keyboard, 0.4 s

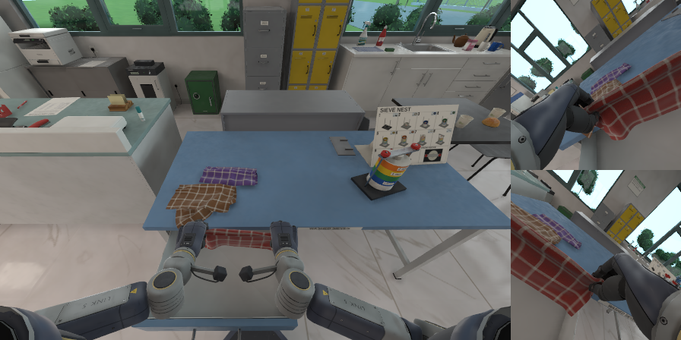R 65 583 291, 0 90 44, 0 -44 90, 0, tips 16 43 124, 23 56 127, 3 51 125, -12 47 122, -28 49 110. L -166 583 291, 0 90 44, 0 44 -90, 0, tips 12 -50 119, 18 -61 126, 2 -59 125, -12 -53 122, -27 -55 109. Base. Head 0 44. Camera 1478, 0 70 72, 100 0 0

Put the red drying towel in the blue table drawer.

R> a34 f3 s3 k1 L> a35 f3 s3 k1
